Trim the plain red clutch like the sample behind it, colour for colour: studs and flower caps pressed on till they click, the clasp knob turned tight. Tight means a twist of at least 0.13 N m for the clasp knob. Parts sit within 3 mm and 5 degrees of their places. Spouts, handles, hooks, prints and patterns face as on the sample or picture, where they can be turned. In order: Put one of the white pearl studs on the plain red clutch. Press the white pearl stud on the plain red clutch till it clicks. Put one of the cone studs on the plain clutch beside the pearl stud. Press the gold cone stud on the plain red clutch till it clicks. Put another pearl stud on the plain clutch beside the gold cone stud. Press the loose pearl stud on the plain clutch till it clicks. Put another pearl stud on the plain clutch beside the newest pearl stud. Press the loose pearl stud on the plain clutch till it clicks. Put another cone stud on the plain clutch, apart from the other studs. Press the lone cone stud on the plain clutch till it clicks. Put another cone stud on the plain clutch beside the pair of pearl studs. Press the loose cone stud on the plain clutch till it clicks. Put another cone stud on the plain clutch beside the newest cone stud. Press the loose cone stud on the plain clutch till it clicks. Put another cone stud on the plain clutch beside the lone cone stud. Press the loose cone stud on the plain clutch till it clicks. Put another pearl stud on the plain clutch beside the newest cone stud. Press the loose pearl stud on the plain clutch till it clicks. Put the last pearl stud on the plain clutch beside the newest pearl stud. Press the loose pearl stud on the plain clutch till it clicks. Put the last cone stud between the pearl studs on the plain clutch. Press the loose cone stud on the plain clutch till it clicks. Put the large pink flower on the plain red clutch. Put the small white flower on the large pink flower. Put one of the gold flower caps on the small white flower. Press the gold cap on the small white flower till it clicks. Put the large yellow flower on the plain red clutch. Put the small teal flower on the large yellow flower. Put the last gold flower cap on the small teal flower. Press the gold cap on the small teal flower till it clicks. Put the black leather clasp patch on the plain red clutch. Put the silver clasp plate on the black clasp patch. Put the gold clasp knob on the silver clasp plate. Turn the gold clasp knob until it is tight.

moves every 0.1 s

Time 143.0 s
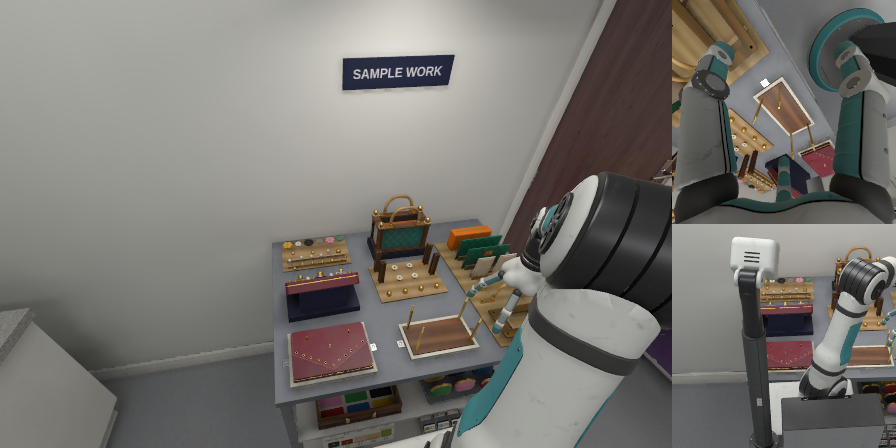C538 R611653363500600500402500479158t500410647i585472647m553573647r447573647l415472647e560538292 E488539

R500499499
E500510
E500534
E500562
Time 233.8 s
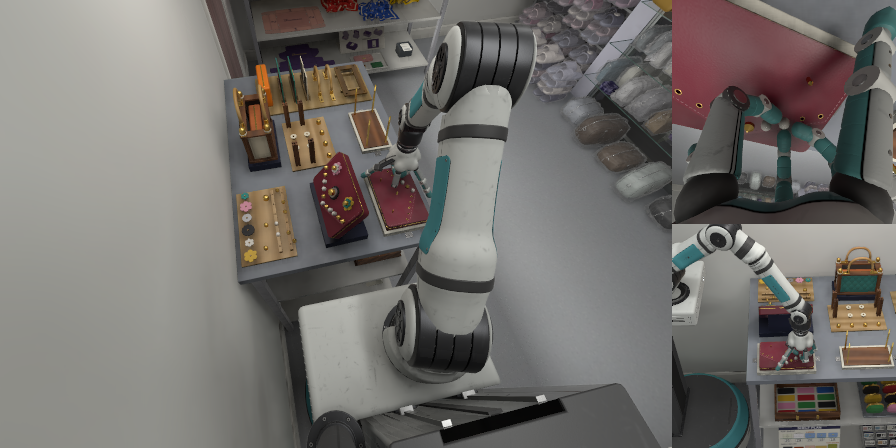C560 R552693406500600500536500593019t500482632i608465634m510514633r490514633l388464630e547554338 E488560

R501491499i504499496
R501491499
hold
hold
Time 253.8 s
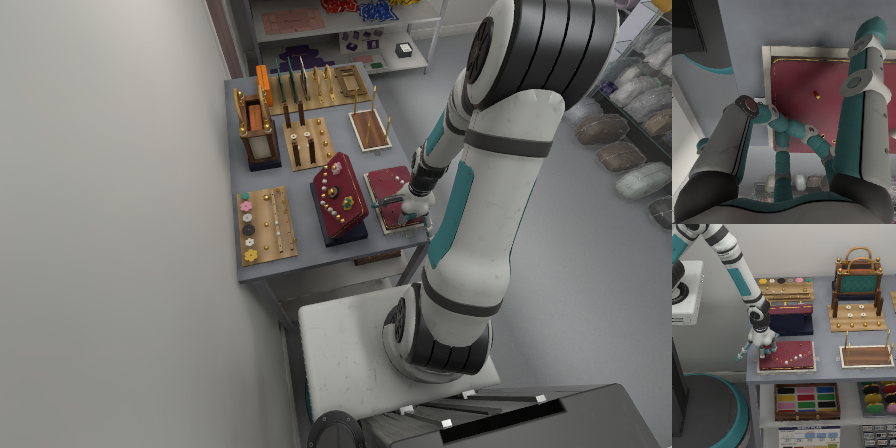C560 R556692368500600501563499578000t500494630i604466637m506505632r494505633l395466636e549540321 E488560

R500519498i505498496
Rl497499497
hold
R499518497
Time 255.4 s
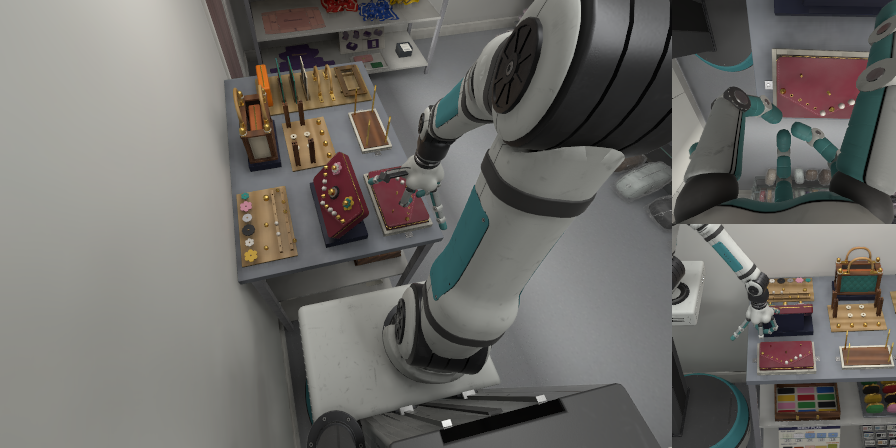C560 R553661367500600501562499578018t500483633i612464629m510514633r490513633l389464631e545528296 E488560

R481449496499493500500
R474453495499492500500
R466460494500491500500
R458471493500491501500
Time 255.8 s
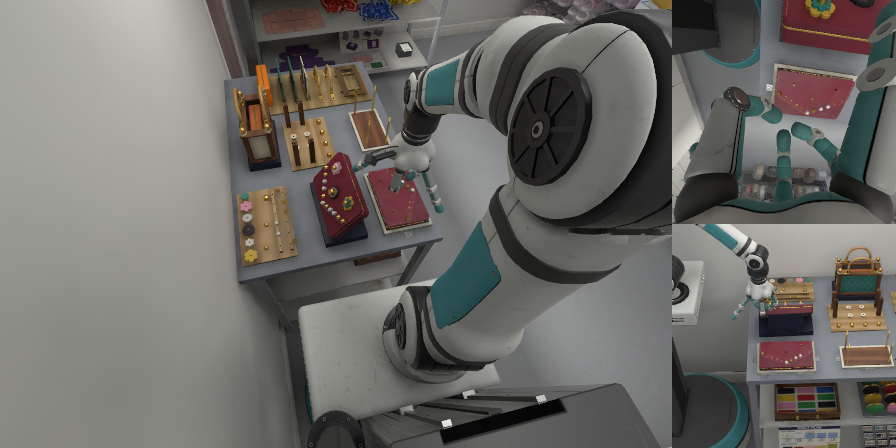C560 R540642364501600501552499586018t500483633i613464629m510514633r490513633l389464631e542525280 E488560

R452484490499491501500
R449498489499491501500
R448510489500491501500
R450519490500492501500
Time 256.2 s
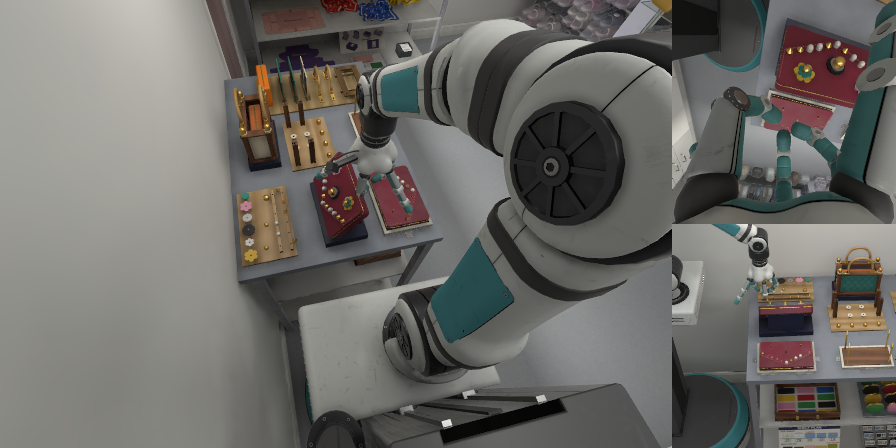C560 R518642360501600501540499592018t500483633i613464629m510514633r490513633l389464631e541525276 E488560

R452525490500492501500
R455531490500491501500
R457534491500491501500
R459536492500491501500
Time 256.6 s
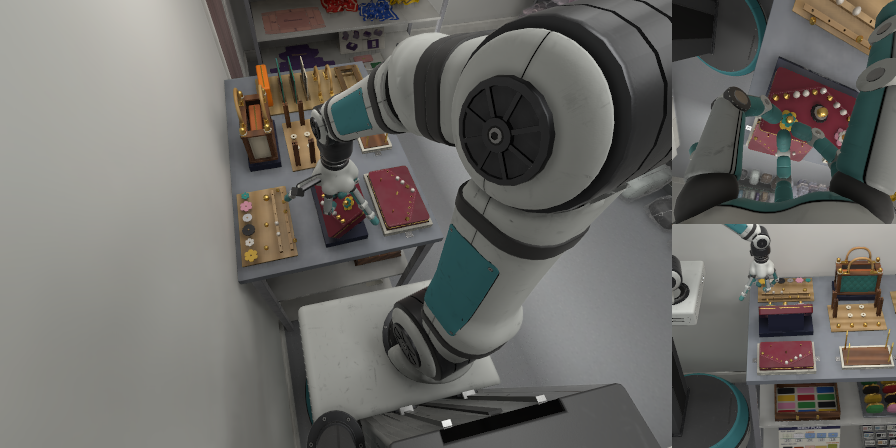C560 R499655356501600500528499596018t500483633i613464629m510514633r490513633l389464631e535526285 E488560

R460538493500491501500
R462540493500491501500
R464542493500491501500
R466544494500491501500
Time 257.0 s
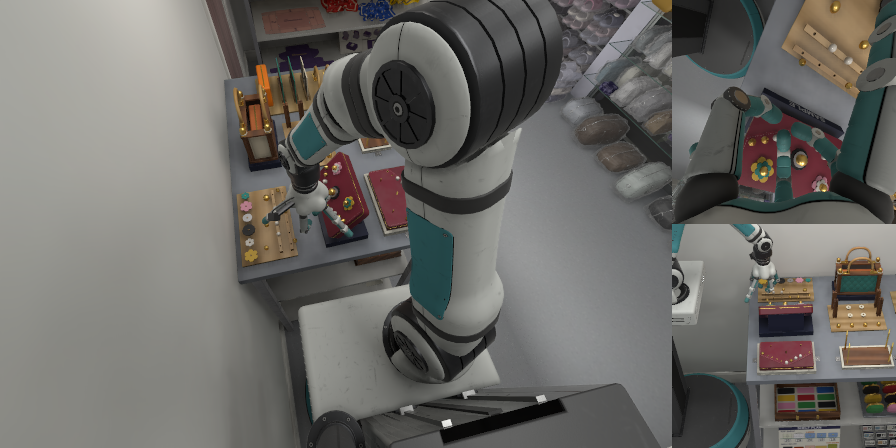C560 R483672353501600500515500599018t500483633i613464629m510514633r490513633l389464631e523530298 E488560

R469545495500492501500
R474544496500494501500
R481540497
R489531498500499501500
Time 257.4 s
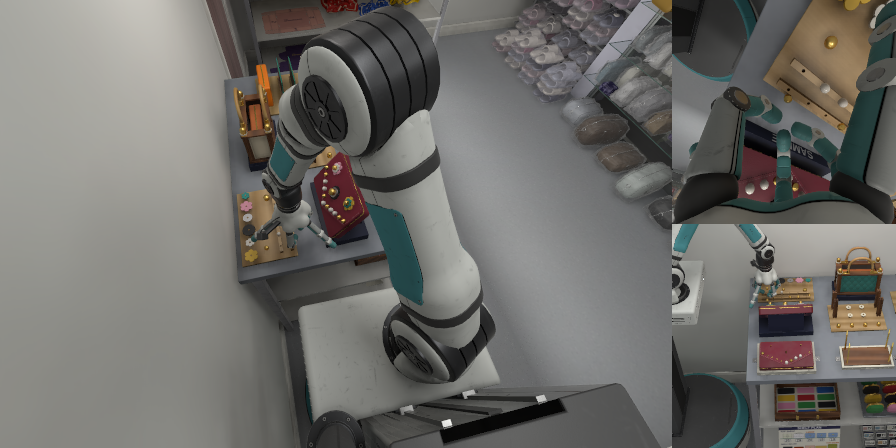C560 R472690351501600500508500600018t500483633i613464629m510514633r490513633l389464631e510540309 E488560

R496519498
R500510499
R501504500
R501502500
